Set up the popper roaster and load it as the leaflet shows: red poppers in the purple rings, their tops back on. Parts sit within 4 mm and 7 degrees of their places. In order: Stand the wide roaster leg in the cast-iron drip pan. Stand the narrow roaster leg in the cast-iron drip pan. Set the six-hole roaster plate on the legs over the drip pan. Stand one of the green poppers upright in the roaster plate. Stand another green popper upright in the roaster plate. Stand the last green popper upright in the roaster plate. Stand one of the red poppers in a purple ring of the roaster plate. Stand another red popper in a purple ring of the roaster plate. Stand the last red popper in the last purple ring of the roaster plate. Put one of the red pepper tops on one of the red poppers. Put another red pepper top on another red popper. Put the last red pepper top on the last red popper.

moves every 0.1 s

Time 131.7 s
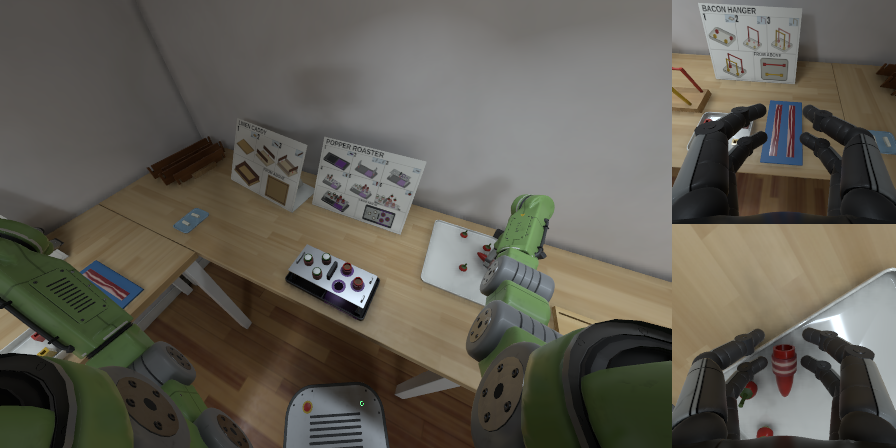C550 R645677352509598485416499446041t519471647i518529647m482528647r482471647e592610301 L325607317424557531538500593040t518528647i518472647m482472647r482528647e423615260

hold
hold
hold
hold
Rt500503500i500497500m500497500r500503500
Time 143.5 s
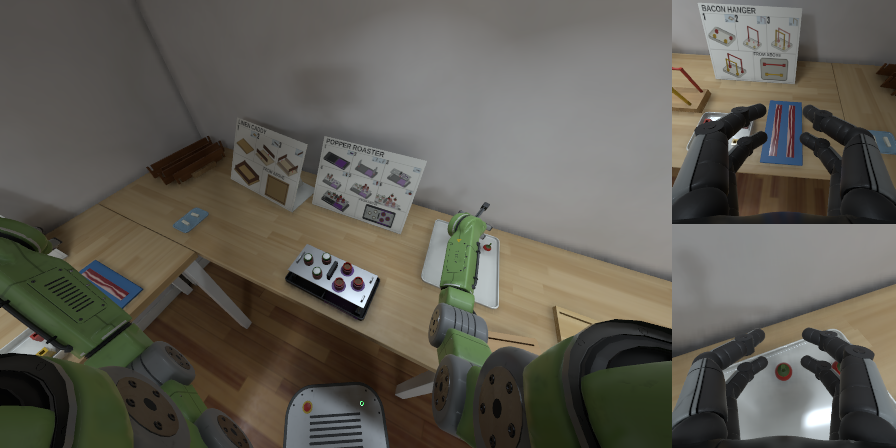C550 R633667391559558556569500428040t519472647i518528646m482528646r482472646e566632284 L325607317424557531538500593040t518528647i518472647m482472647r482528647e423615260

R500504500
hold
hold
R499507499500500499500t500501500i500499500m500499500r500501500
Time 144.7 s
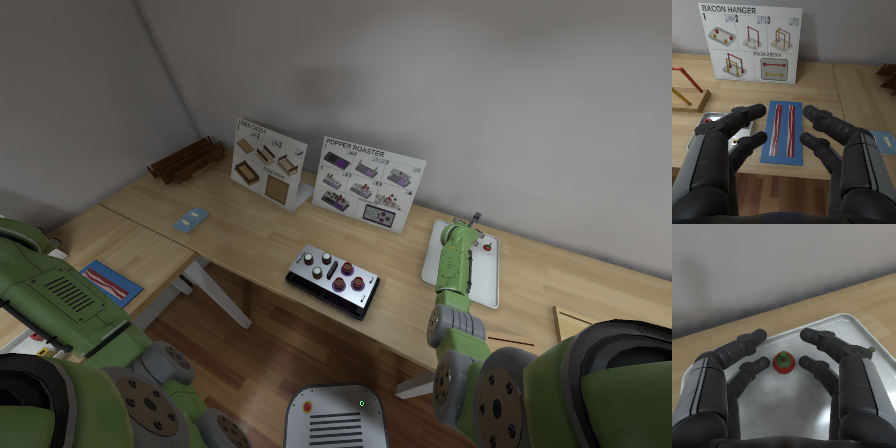C550 R632677391560557557569500428036t519474646i518526646m482526646r482474646e566634285 L325607317424557531538500593040t518528647i518472647m482472647r482528647e424615260

R500500499r500499501
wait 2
Rt500504500i500496500m500496500r500504500
Rr500505500
Rt500504500i500496500
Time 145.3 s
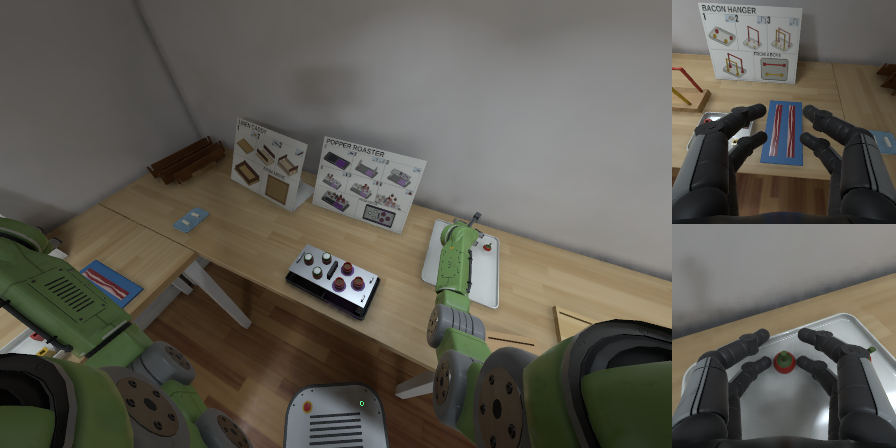C550 R632677391559557557569500428029t519477646i518523646m482523646r482477647e566634285 L325607317424557531538500593040t518528647i518472647m482472647r482528647e424615260

Rt500504500i500496500m500496500r500505500
Rt500503499i500495499m500495499r500506498
Rt500514495i500480493m500480493r500521492
Rt500523489i500467483m500466483r500535482
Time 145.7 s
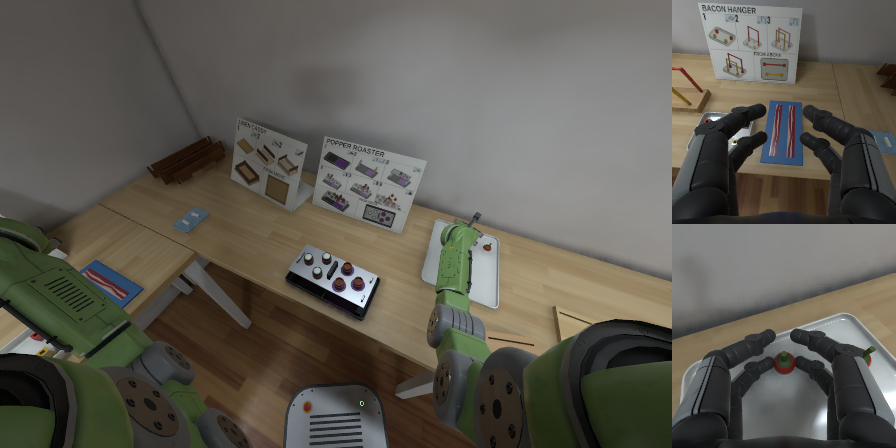C550 R632677391559557557569500428005t519488643i518509642m482519646r482481646e566634285 L325607317424557531538500593040t518528647i518472647m482472647r482528647e424615260

Rt500523488i500468481m500462479r500539478
R501495499t500489505i500515507m500500501r500500501
R501487499t500488506i500517508m500501502r500499502
R501481500t500489505
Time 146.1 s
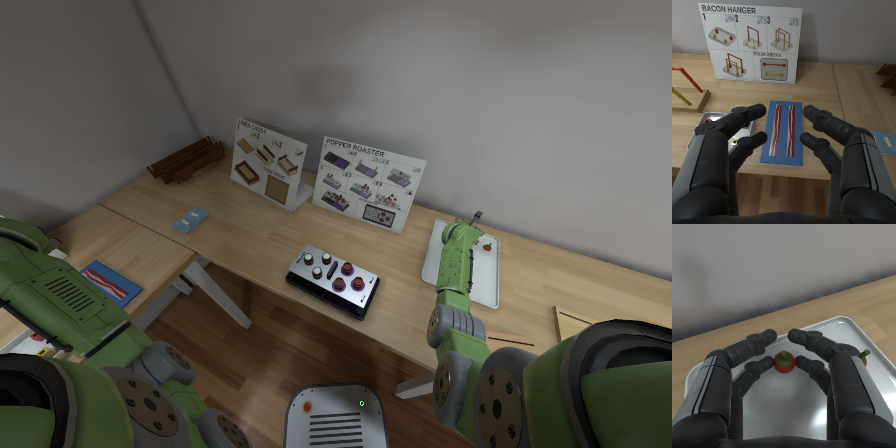C550 R632676391559557557569500428011t519485645i518512645m482520647r482480647e565634284 L325607317424557531538500593040t518528647i518472647m482472647r482528647e423615260

R500481500
R500486499
R500493499i500501500m500498499r500502499
Rm500497499
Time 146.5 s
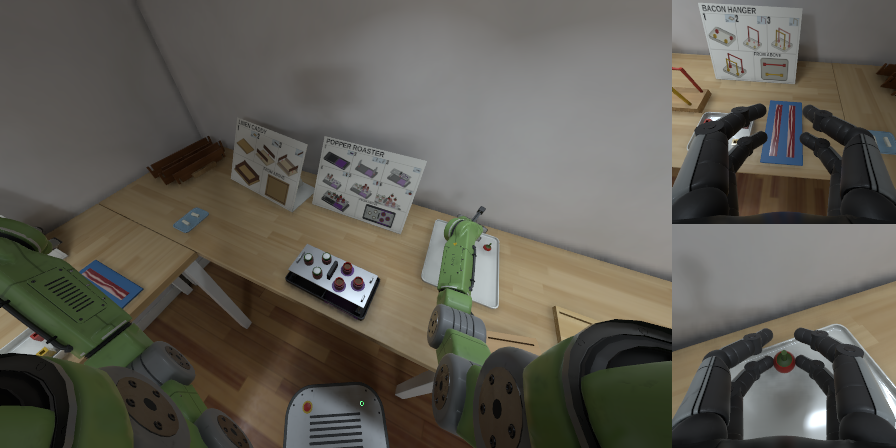C550 R633670391559557557569500428023t519481647i518520647m482521647r482479647e565633284 L325607317424557531538500593040t518528647i518472647m482472647r482528647e424615260

Rr500503499
Ri500499500m500497499r500503499
R497495498500499500500
R493487496500498500500m500496499r500504499
R482483492500496500500
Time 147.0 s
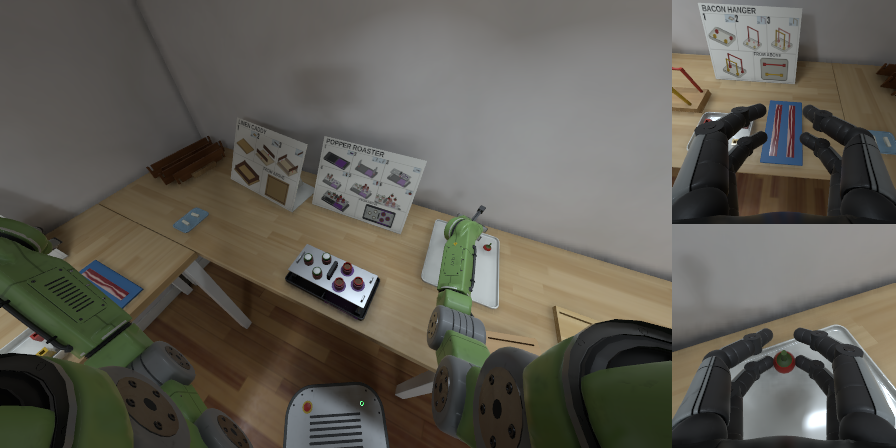C550 R631668391559557557570500429022t519481647i518519647m482520647r482479647e565633283 L325607317424557531538500593040t518528647i518472647m482472647r482528647e423615260

R466486486500492500500
R453489482500488500500
R448490480500487500500m500496498r500505498
R446490479500487500500m500495498
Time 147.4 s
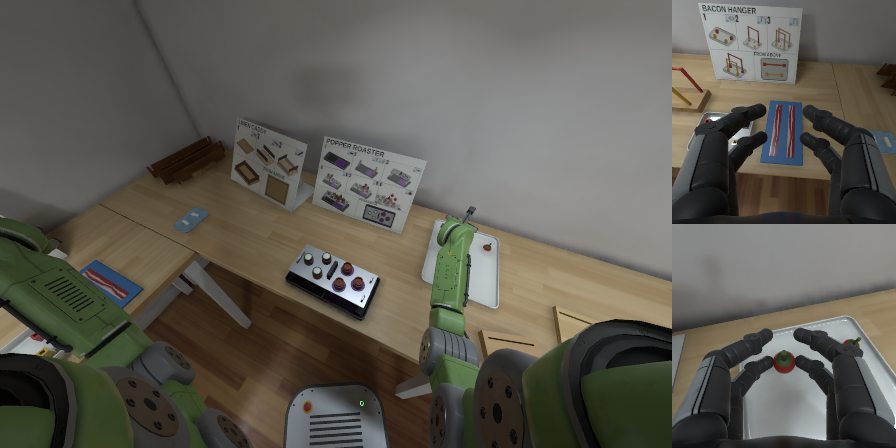C550 R614663385550557565579500439022t519481647i518519647m482520647r482480647e558637271 L325607317424557531538500593040t518528647i518472647m482472647r482528647e424615260

R446490479500486500500
R446490480500486500500
R446491480500486500500
R446491479500486500500r500505499
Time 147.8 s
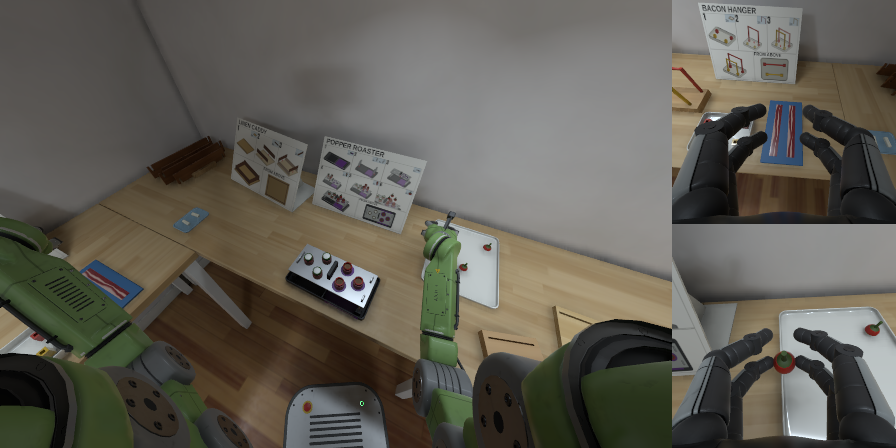C550 R591659377537557573589499455022t519481647i518519647m482520647r482480647e552639257 L325607317424557531538500593040t518528647i518472647m482472647r482528647e424615260

R447491479500486500500m500494499
R446490480501486500500r500506499
R446490480501486501500r500506498
R446490479500486501500m500494498
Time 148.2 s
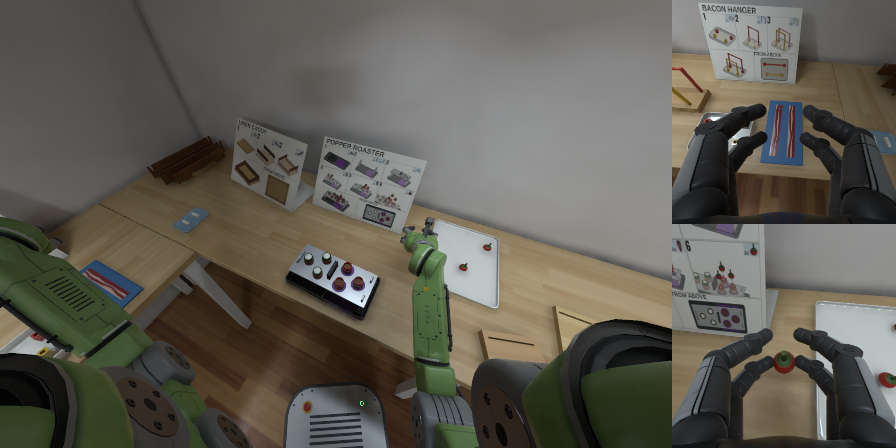C550 R569655369523556580596499473022t519481647i518519647m482520647r482480647e549639245 L325607318424557531538500593040t518528647i518472647m482472647r482528647e424615260

R446491479500486500500
R446491480500486500500r500506498
R446490480500486500500
R446490480500486501500r500507498
